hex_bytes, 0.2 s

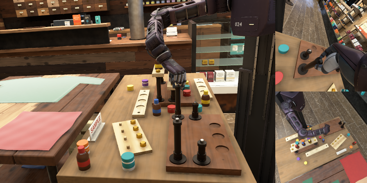R 143 310 880, 0 100 0, 76 0 -65, 11, tips 13 23 104, 13 55 105, 6 38 52, -9 36 47, -18 35 43. Base. Camera 477, -2 34 94, 100 7 0

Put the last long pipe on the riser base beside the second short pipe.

8027FE837800800800FFF800800800800800800800800800800800800800800800800800800
